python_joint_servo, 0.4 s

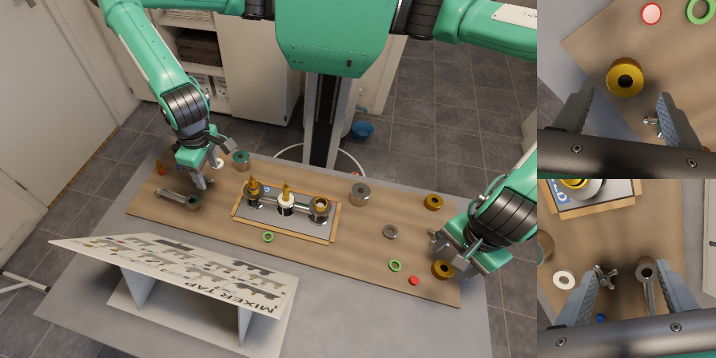R joints 115 35 -122 96 -70 72 -36, 619 -194 154, 0 0 -100, 100 -2 0, 60. L joints 106 52 -123 87 -78 71 -14, 642 395 68, 0 -1 -100, -70 -72 0, 64. Torso joints 654. Base. Camera 993 107 730, -56 -21 -80, -30 95 -4
right.servo_j([2.014, 0.605, -2.125, 1.670, -1.226, 1.260, -0.637])
right.gripper.move(0.060)
left.servo_j([1.854, 0.904, -2.146, 1.512, -1.363, 1.232, -0.249])
left.gripper.move(0.064)
torso.move(0.654)
base.move(0.000, 0.000, 0.000)

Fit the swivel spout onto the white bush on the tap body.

right.servo_j([1.967, 0.674, -2.152, 1.608, -1.271, 1.249, -0.742])
